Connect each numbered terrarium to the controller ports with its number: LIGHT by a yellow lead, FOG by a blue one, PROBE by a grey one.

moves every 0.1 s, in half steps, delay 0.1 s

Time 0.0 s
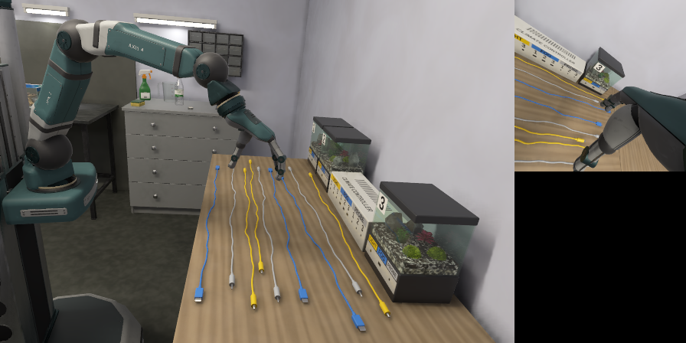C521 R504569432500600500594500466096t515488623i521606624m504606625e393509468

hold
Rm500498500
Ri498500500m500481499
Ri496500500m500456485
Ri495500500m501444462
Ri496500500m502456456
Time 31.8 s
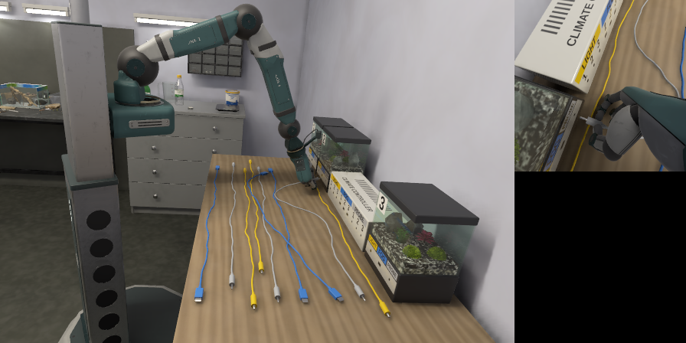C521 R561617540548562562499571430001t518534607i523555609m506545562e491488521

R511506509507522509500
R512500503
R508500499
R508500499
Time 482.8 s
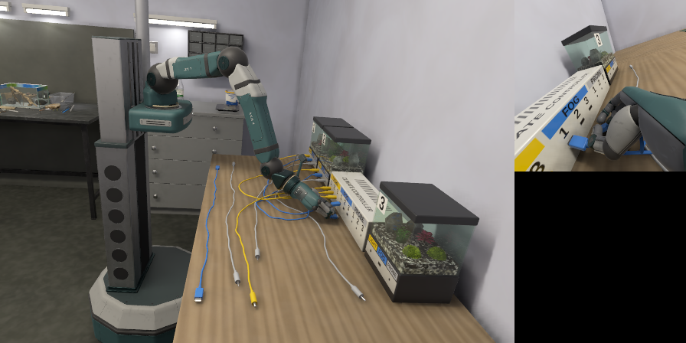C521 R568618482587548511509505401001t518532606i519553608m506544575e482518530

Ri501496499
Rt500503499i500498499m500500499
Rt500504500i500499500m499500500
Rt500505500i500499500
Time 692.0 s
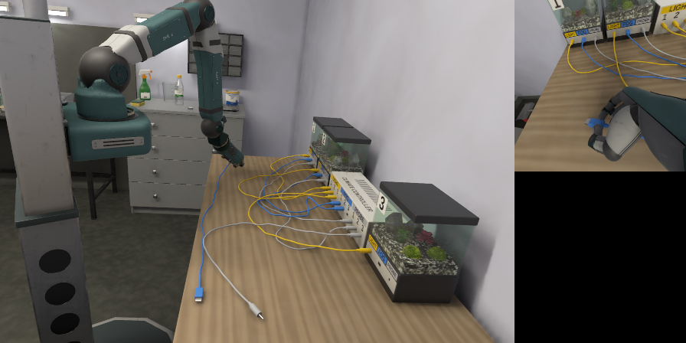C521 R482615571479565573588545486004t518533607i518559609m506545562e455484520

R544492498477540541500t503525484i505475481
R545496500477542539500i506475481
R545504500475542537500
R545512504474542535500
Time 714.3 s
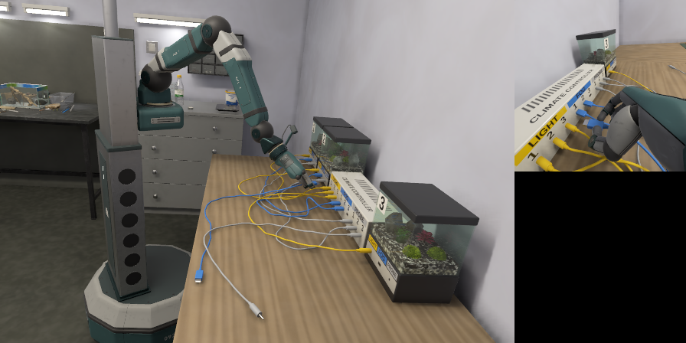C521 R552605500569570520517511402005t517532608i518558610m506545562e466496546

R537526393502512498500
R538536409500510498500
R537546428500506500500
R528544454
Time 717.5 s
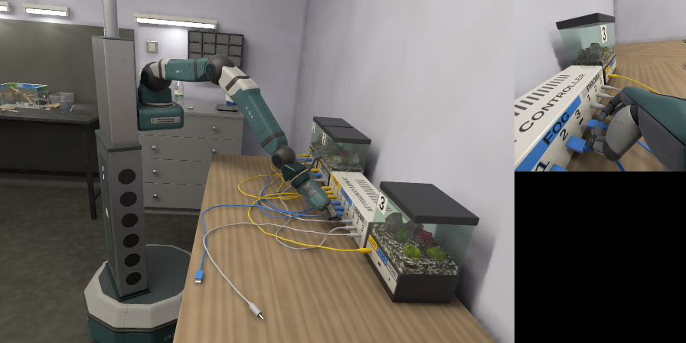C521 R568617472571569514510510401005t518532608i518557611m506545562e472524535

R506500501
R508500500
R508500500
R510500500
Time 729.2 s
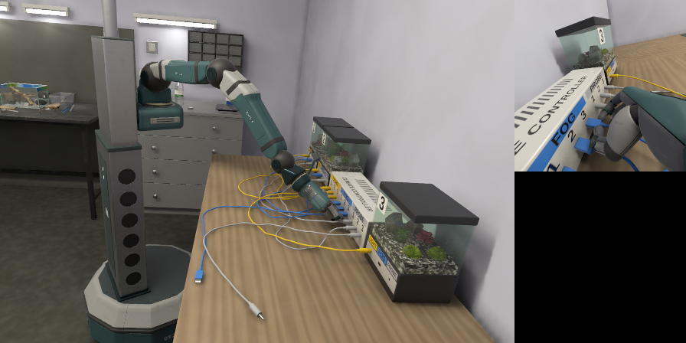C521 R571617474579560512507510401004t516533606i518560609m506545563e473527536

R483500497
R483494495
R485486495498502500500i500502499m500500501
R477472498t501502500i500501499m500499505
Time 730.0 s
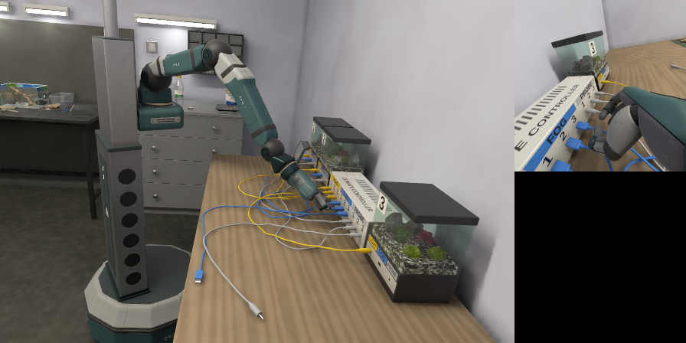C521 R560608476577563511506510401006t517532606i518562608m506544569e469513536

R439488595506484529500m500500504
R437494606506480533500
R433498608508478533500
R428498605508480531500
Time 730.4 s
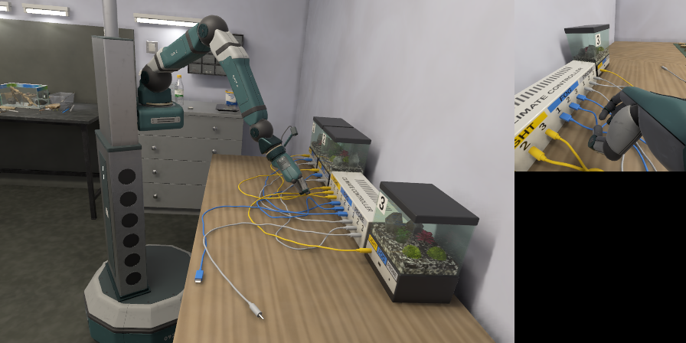C521 R546606495561576521515516402005t517533606i518562608m506544573e464496543

R424494602508480531500m500500501
R419494597508480529500
R416494595508480529500
R416494595508478529500
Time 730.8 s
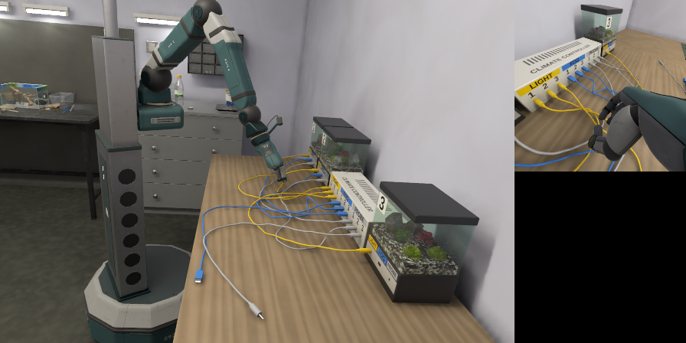C521 R527606516540586532524524406005t517533606i518562608m507544574e458482551

R416492595507478527500
R416494593509476527500
R416494593510476529500
R416492593509474527500
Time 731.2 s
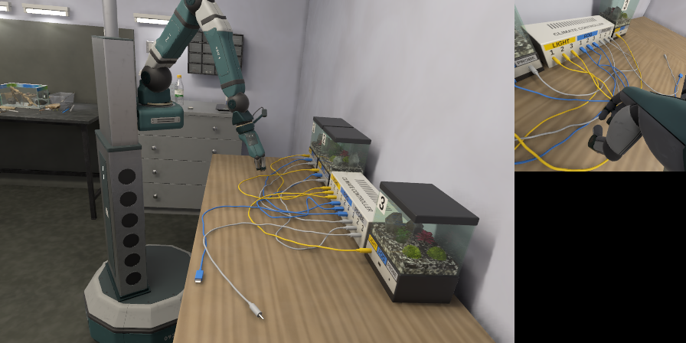C521 R508604535517589541533534412005t517533606i518562608m507544574e450472559

R416490595509472527500
R416488593509470527500
R416486593509470527500
R419486591509468525500
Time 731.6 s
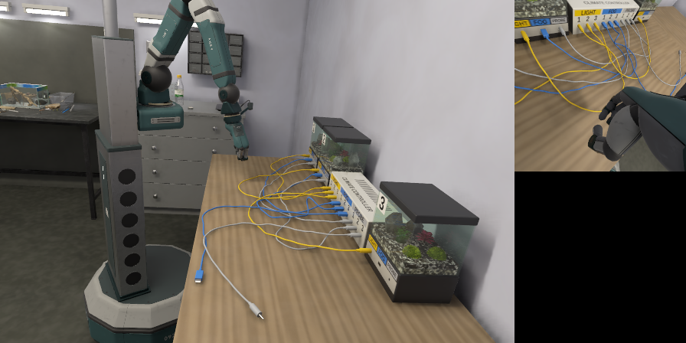C521 R488602555492588547542546422005t517533606i518562608m507544574e442465567

R426488583508470523500
R445490563505476517500
R467494541504482511500
R484498521503490507500
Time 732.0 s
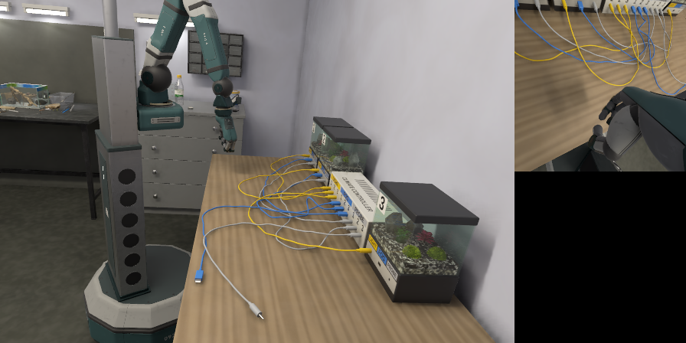C521 R474599570471583548549555433005t517533606i518562608m507544574e436461575

R494500509
hold
hold
hold
R500494500
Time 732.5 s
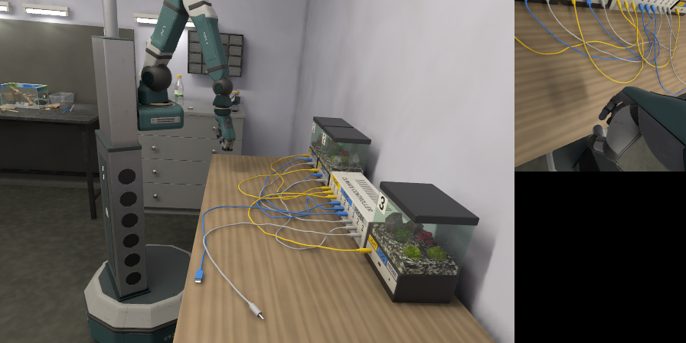C521 R472599571468582547549557435005t517533606i518562608m507544574e435460576

R500482500e500482500
R500466500e502466500
R502454500e498456500
R500450500e491454504
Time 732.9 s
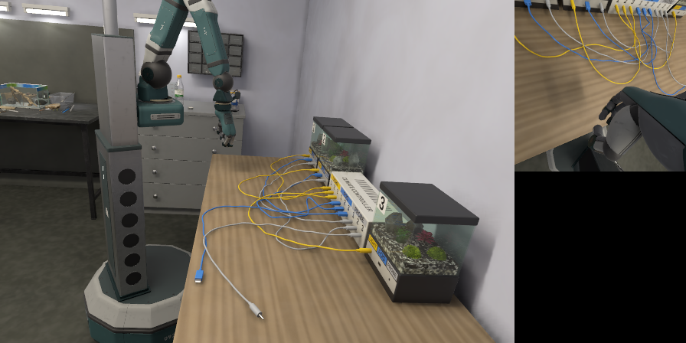C521 R472594571468582547549557435005t517533606i518562608m507544574e435456576

R500452500e494456503
R500460500e504460499
R500476500e515468495
hold
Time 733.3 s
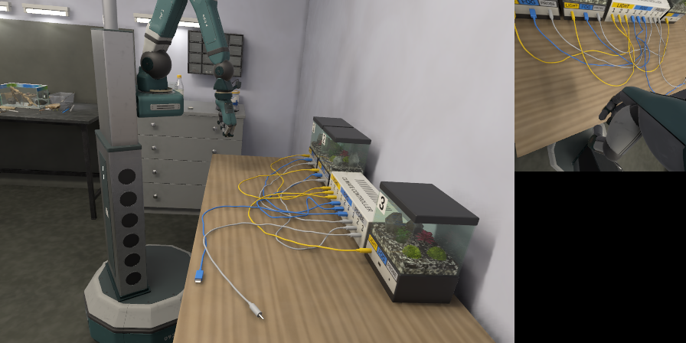C521 R472584571468582547549557435005t517533606i518562608m507544574e434447576

hold
hold
hold
hold
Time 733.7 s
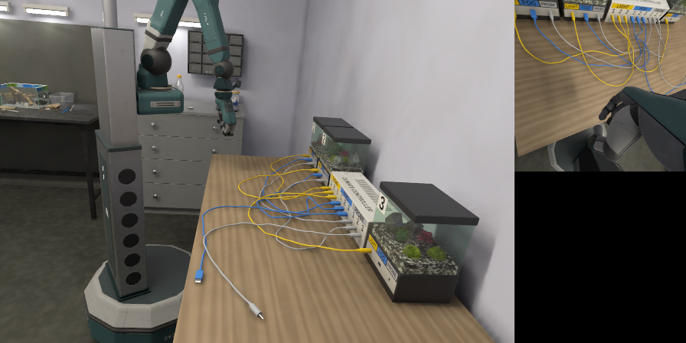C521 R472584572468582547549557435005t517533606i518562608m507544574e435445576

B500500498
B499500495
B498500489
R500500500 B497500483
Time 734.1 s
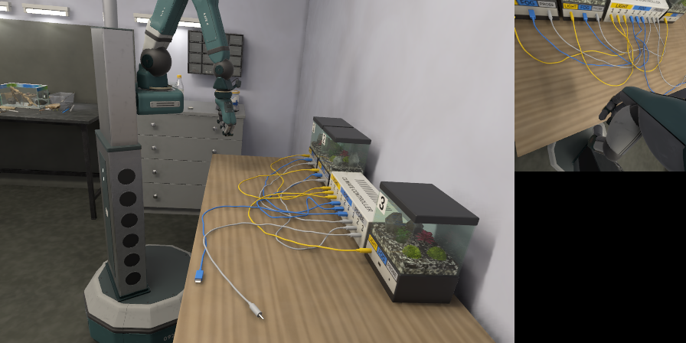C521 R472584571468582548549557434005t517533606i518562608m507544574e435445576

B496500476
B494500471
R500500500500500500500 B493500465
B493500460
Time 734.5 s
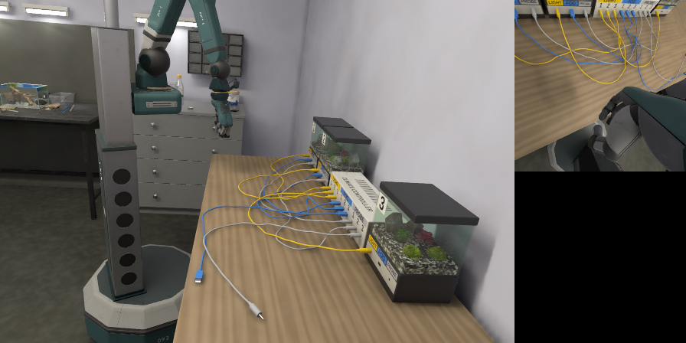C521 R469584564472582550544557431005t517533606i518562608m507544574e433445572

B492500454
B491500449
R499498498 B489501444
B488501440
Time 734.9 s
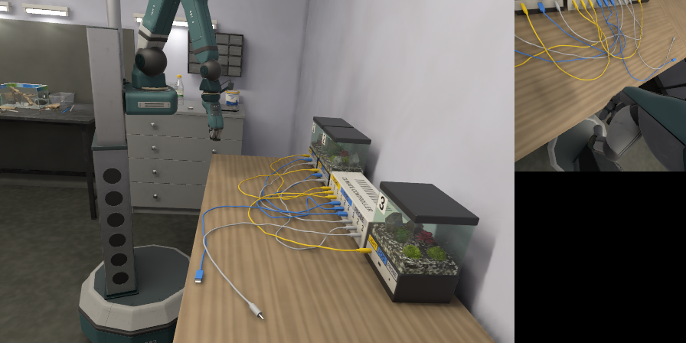C521 R463584551479582553534557425005t517533606i518562608m507544574e429445565

B488501436
B488501432
B487501428
B486501425
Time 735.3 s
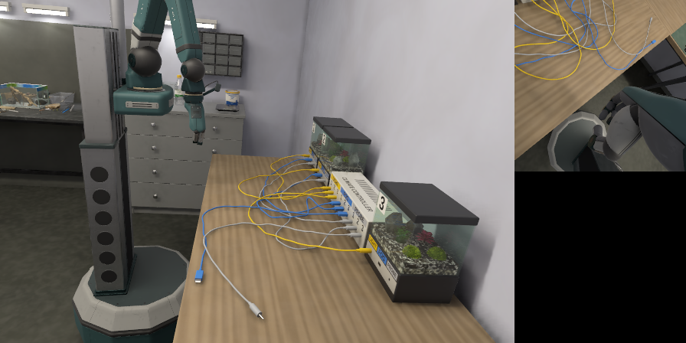C521 R454584538489582556521557421005t517533606i518562608m507544574e421445556

B485501422
B485501420
B485501418
B484501416
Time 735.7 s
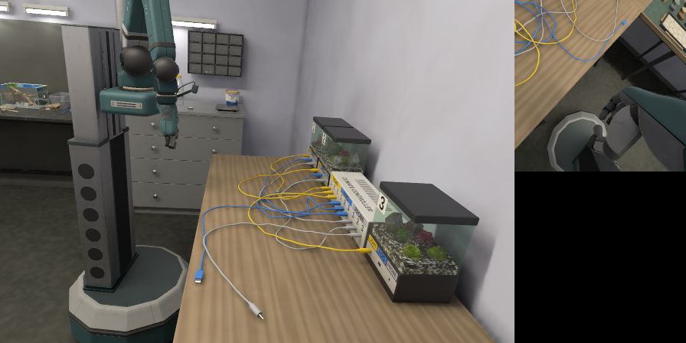C521 R435584520503582557499557418005t517533606i518562608m507544574e410445547

B484501414
B484501413
B484502412
R500500500 B483502412
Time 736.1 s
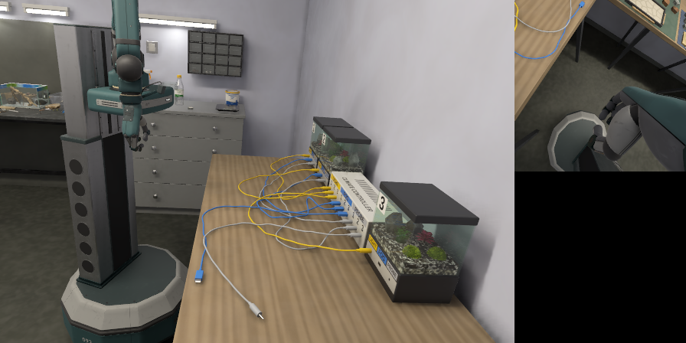C521 R415584509516582555481557420005t517533606i518562608m507544574e395445541

B484502414
B484501416
B484501417
B484501417
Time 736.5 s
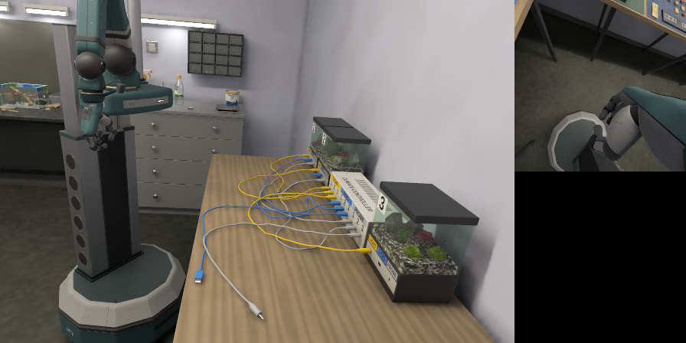C521 R388584503531582548459557429005t517533606i518562608m507544574e379445538

B485502418
B486501422
B486501426
B487501429
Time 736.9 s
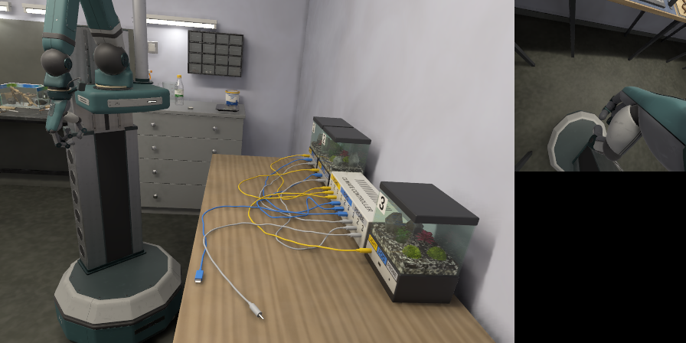C521 R364584503542582539443557441005t517533606i518562608m507544574e364445540

B487501431
B488501435
B489501440
B490501445
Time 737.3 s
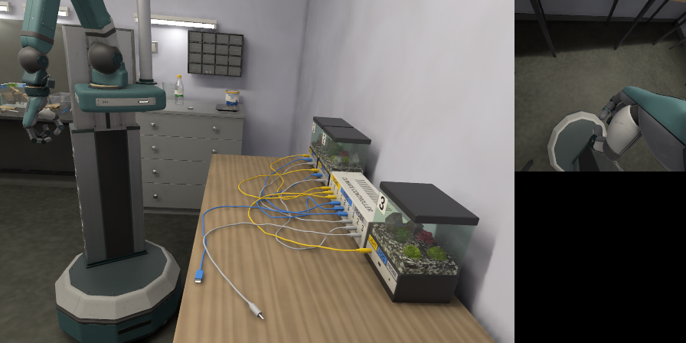C521 R344584508549582530433557454005t517533606i518562608m507544574e352445544

B491501450
B492501455
B492501460
R502500499 B493501465
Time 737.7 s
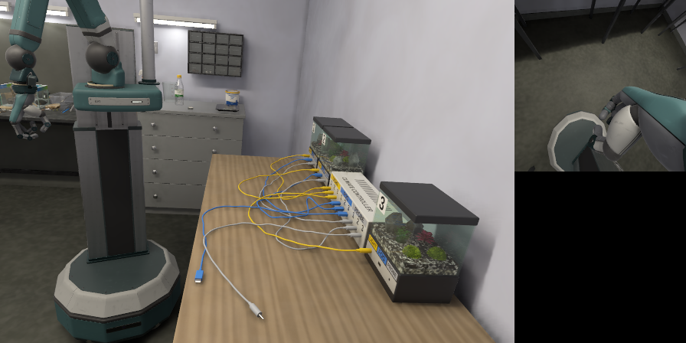C521 R331584514553582523426557464005t517533606i518562608m507544574e343445549

B495501471
B496501477
B497501483
R500500500 B498501489
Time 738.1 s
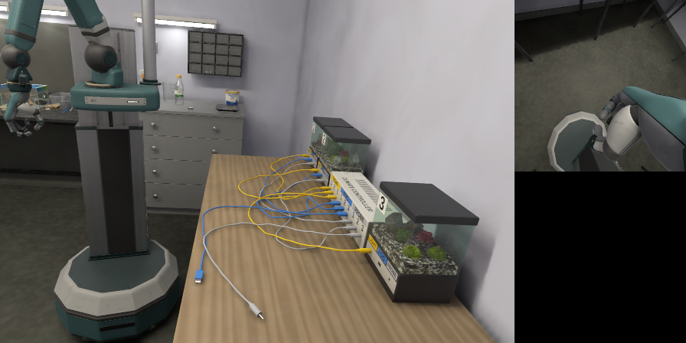C521 R325584518554582518424557470005t517533606i518562608m507544574e339445552

hold
B503501501
B509501510
B516501518
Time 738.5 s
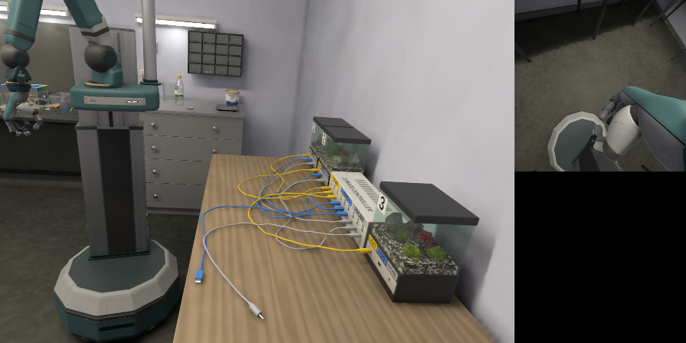C521 R324584518555582518424557470005t517533606i518562608m507544574e338445552

B523501525
B531501531
R502500499 B538502538
B543502547
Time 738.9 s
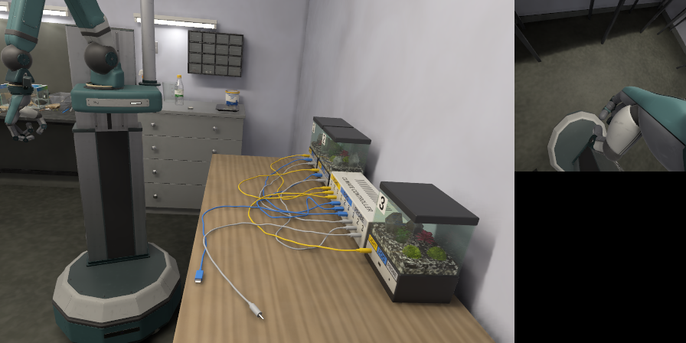C521 R335584505553582523427557463005t517533606i518562608m507544574e345445543

B549503554
R502500499500498500500 B554503560
B558504566
B562504571
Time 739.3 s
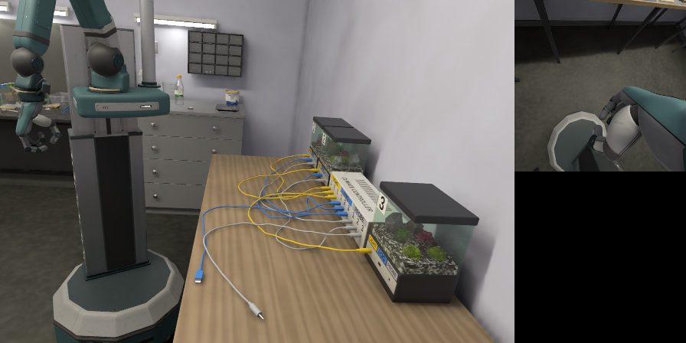C521 R359584483547582532435557450005t517533606i518562608m507544574e361445523

B566504574
B568505577
B569505581
B570505581
